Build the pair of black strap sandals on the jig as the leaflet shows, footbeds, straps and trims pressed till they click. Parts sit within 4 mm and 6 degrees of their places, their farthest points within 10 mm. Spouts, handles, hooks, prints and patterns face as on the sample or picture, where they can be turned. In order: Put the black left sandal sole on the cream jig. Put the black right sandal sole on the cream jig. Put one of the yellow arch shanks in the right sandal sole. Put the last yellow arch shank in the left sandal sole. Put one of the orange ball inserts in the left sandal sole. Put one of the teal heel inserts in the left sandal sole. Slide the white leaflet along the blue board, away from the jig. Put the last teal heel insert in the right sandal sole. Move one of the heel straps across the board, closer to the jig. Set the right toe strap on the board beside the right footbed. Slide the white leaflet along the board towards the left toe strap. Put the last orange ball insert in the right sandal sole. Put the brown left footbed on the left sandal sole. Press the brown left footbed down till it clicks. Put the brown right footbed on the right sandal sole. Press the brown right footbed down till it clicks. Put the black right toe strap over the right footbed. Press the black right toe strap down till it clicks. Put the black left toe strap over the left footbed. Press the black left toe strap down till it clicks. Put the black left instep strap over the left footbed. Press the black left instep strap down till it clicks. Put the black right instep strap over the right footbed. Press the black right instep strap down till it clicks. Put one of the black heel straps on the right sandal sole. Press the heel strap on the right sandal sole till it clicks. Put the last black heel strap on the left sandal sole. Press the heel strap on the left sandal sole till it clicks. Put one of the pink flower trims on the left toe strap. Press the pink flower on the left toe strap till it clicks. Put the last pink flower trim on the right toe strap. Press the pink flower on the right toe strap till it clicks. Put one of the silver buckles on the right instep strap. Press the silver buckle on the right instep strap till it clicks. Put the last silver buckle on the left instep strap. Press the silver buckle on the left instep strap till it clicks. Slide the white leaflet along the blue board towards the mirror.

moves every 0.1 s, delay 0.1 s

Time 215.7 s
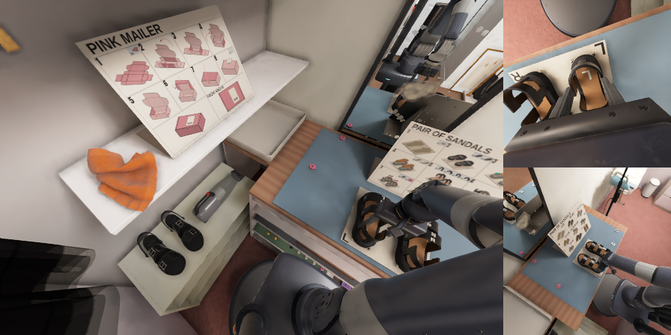C553 R609648296500600501418499558055e568528254

R497480507
R491482525500502499500
R484490543500504500500
R481499553500505500500
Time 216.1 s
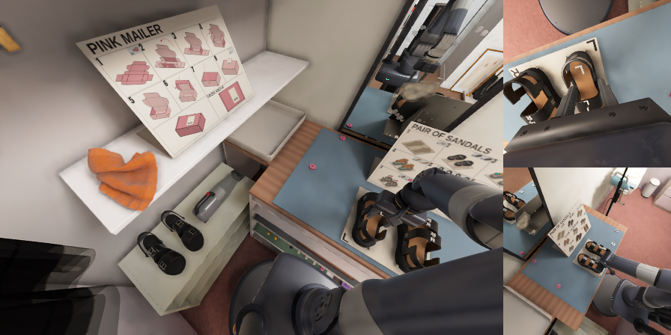C553 R605642306500600500420500560042e565528256

R480504556500505500500
R479508557500505500500
R480511556501505501500
R480513557501505501500
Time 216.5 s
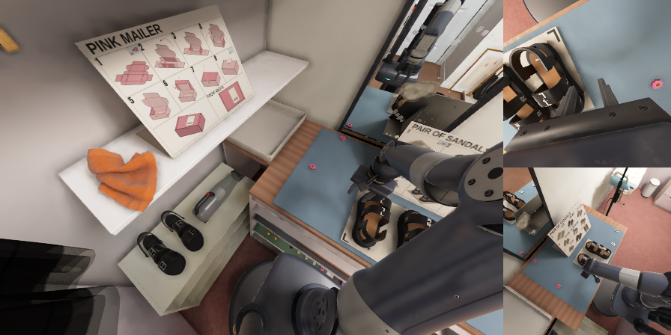C553 R596645330500600500425500566042e567533271

R480514556501505500500
R480516555501505500500
R481518554501505500500
R481519553500505500500
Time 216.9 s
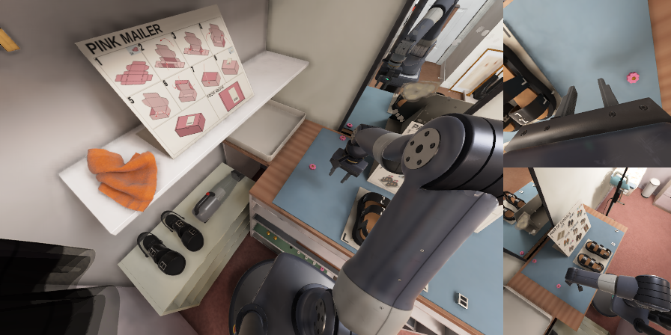C553 R587651354500600500430500571042e566544288

R481521553500505500500
R482524550501505500500
R484525544501504500500
R489523530
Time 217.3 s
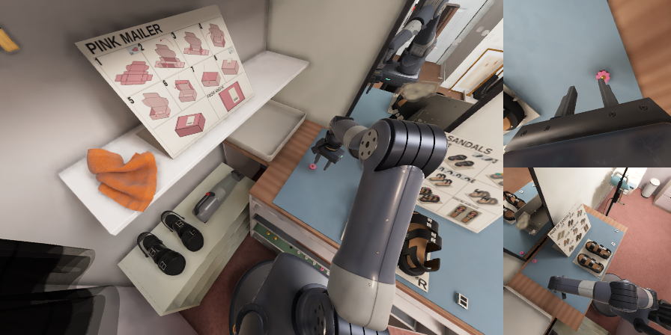C553 R578661375500600499435501576042e564559305

R495519517501501500500
R499510506
hold
hold
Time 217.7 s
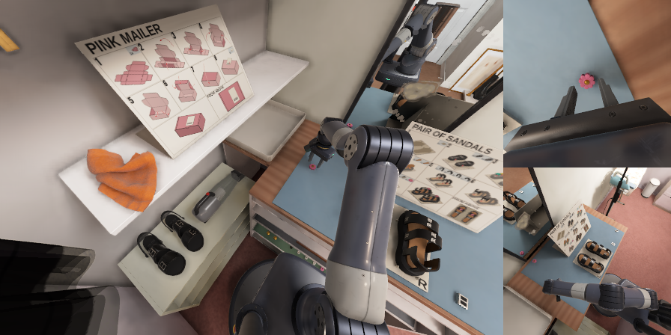C553 R577667380500600500436501577042e563565309

hold
R500499499
hold
R500499498
hold
R501498498
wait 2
